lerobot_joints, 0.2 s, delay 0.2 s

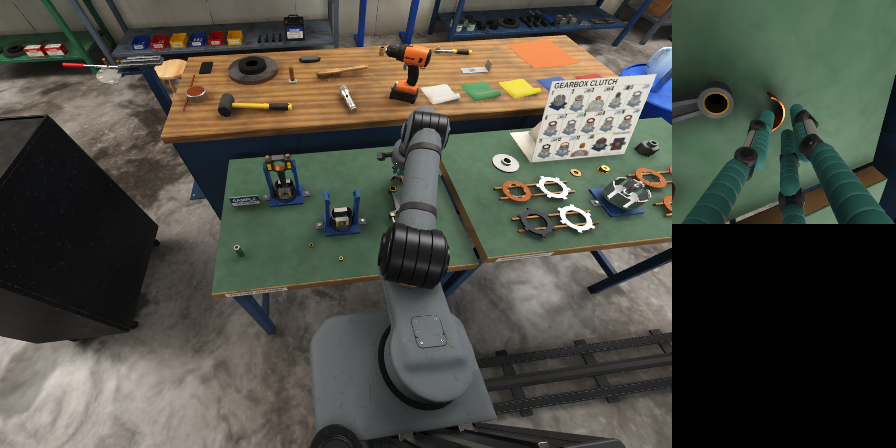R joints 1 18 75 61 -5 28 25, 760 -190 37, 33 -10 -94, 77 60 21, 23. Torso joints 839. Camera 10 160 860, 55 -7 -83, -12 -99 0
{"j1.pos": 1.0, "j2.pos": 18.5, "j3.pos": 74.7, "j4.pos": 61.4, "j5.pos": -4.5, "j6.pos": 27.7, "j7.pos": 25.3, "grip.pos": 18, "t1.pos": 838.7}

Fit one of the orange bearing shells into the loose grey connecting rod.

{"j1.pos": 1.5, "j2.pos": 17.9, "j3.pos": 77.4, "j4.pos": 59.2, "j5.pos": -3.9, "j6.pos": 26.6, "j7.pos": 25.4, "grip.pos": 18, "t1.pos": 838.7}
